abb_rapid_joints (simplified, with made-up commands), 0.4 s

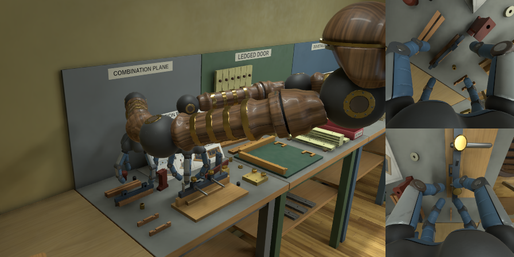R joints -6 76 -90 61 77 -84 -74, 707 211 111, 0 -1 -100, -79 61 0, 41, tips 0 -31 178, 35 -10 179, -2 30 178, -31 0 179. L joints 40 71 -81 64 69 -89 121, 835 354 113, 0 0 -100, 13 -99 0, 129, tips 0 75 179, 74 0 179, 0 -74 179, -74 0 179. Torso joints 395. Base. Camera -266 895 728, 76 -55 -33, -58 -81 1
T_ROB_R: MoveAbsJ [-6.2,75.9,-89.6,60.8,77.1,-83.7,-74.4], v10, fine, tool0;
T_ROB_R: g_MoveTo 40.8;
T_ROB_R: Set_thumb [0.0,-30.5,178.4];
T_ROB_R: Set_index [34.6,-10.3,179.4];
T_ROB_R: Set_middle [-1.9,29.8,178.4];
T_ROB_R: Set_ring [-30.7,-0.5,178.6];
T_ROB_L: MoveAbsJ [39.5,70.7,-81.0,64.2,68.7,-89.2,120.8], v10, fine, tool0;
T_ROB_L: g_MoveTo 128.8;
T_ROB_L: Set_thumb [0.0,74.6,179.0];
T_ROB_L: Set_index [74.3,0.0,178.7];
T_ROB_L: Set_middle [0.1,-73.8,178.6];
T_ROB_L: Set_ring [-74.2,0.0,178.8];
Set_torso [395.2];
Set_base [0.0,0.0,0.0];

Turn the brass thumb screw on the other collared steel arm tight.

T_ROB_R: MoveAbsJ [-1.5,74.8,-90.4,71.4,75.3,-84.7,-68.4], v150, fine, tool0;
T_ROB_R: g_MoveTo 41.3;
T_ROB_R: Set_thumb [0.0,-30.0,179.0];
T_ROB_R: Set_index [29.4,1.7,178.3];
T_ROB_R: Set_middle [0.1,30.8,178.7];
T_ROB_R: Set_ring [-30.7,-0.7,179.1];
T_ROB_L: MoveAbsJ [39.6,70.8,-81.0,64.4,68.7,-89.3,120.9], v10, fine, tool0;
T_ROB_L: g_MoveTo 129.0;
T_ROB_L: Set_thumb [0.0,74.8,179.0];
T_ROB_L: Set_index [74.7,0.0,178.7];
T_ROB_L: Set_middle [0.1,-74.0,178.8];
T_ROB_L: Set_ring [-73.9,0.0,178.9];
Set_base [-0.1,-0.2,0.1];
